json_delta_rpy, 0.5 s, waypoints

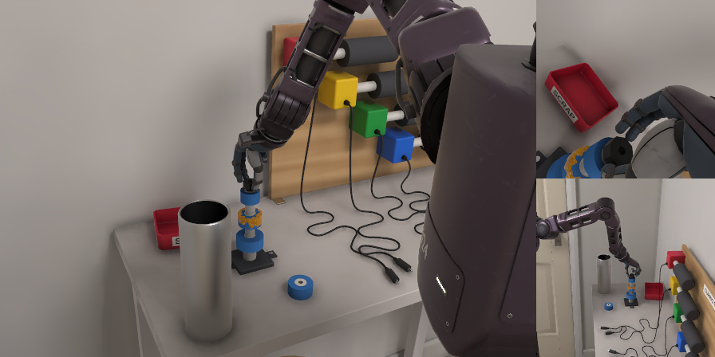R 321 -521 187, 1 0 -100, 58 -82 0, 32, tips 13 17 104, 20 62 106, 5 62 105, -8 34 55, -18 33 50. Base. Camera 255 379 642, 3 -89 -45, -100 -4 2

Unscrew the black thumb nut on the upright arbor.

{"arm": {"position": {"x": -2.8, "y": -0.7, "z": -1.6}, "rotation": {"roll": -0.3, "pitch": 0.2, "yaw": -65.8}, "thumb": {"thumb_x": -0.3, "thumb_y": -0.1, "thumb_z": 0.0}, "index": {"index_x": 0.0, "index_y": -0.1, "index_z": 0.0}, "ring": {"ring_x": 0.0, "ring_y": 0.1, "ring_z": 0.0}, "little": {"little_x": 0.1, "little_y": 0.0, "little_z": 0.1}}, "base": {"forward": 0.0, "left": 0.2, "turn_left": 0.0}}
